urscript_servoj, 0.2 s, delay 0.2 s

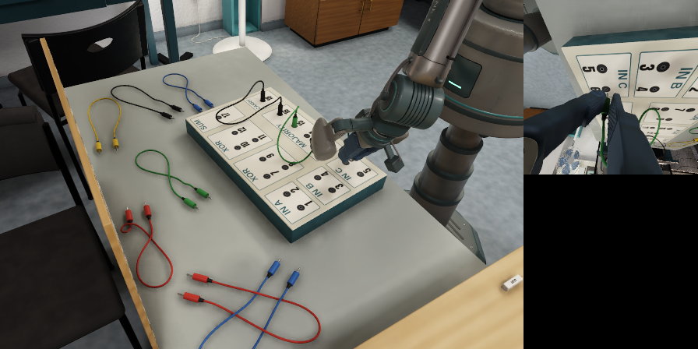R joints -26 60 99 -40 44 159, 517 117 842, -1 -51 -86, 99 -11 5, 10. Torso joints 298. Base. Camera 942 641 1402, -28 -66 -70, -93 37 3
servoj([-0.4614, 1.0478, 1.7258, -0.7062, 0.7674, 2.7709])
rq_move(227)
set_torso([0.298])
set_base([0.000, 0.000, 0.0000])

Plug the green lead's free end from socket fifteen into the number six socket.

servoj([-0.4679, 1.0591, 1.7247, -0.7126, 0.7706, 2.7847])
rq_move(255)
